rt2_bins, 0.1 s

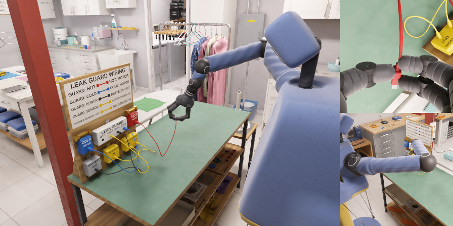R 726 -272 224, 42 19 -89, 63 65 43, 3, tips 0 -13 159, 15 11 158, -15 13 161. Base. Camera -22 801 843, 54 -74 -40, -81 -58 -2

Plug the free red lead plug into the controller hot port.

0 129 145 135 140 118 140 255 128 128 128 128 128 128 128 128 128 128 128 128
